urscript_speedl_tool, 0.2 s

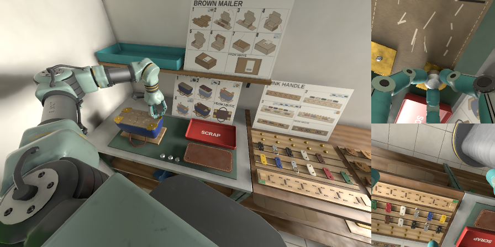R 454 294 8, 0 100 0, -86 0 50, 142, tips 0 -82 147, 71 41 147, -71 41 147. L -155 455 507, 0 100 0, -61 0 79, 19, tips 0 18 146, 15 -9 146, -14 -8 146. Base. Camera 1412, 0 72 69, 100 0 0

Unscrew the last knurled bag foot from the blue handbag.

speedl(in_tool([0.000, 0.000, 0.000, 0.00, 0.00, 0.00]), a=5) # right
rq_move(0) # right
set_thumb([0.000, 0.000, 0.000]) # right
set_index([0.000, 0.000, 0.000]) # right
set_middle([0.000, 0.000, 0.000]) # right
speedl(in_tool([-0.002, 0.000, -0.001, 0.00, 0.00, -2.24]), a=5) # left
rq_move(248) # left
set_thumb([0.000, 0.000, 0.000]) # left
set_index([0.000, 0.000, 0.000]) # left
set_middle([0.000, 0.000, 0.000]) # left
set_base([0.000, 0.000, 0.00])
